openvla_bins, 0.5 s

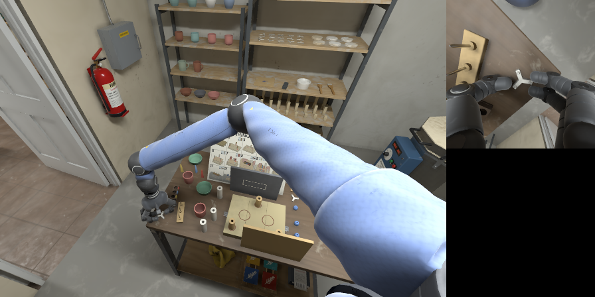R -301 324 967, 0 74 68, -91 28 -30, 30, tips 0 -27 159, 15 26 160, -15 25 160. Base. Camera 907, 0 -73 -68

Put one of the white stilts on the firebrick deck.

128 128 130 128 128 128 51 128 128 128 128 128 128 128 128 128 128 128 128
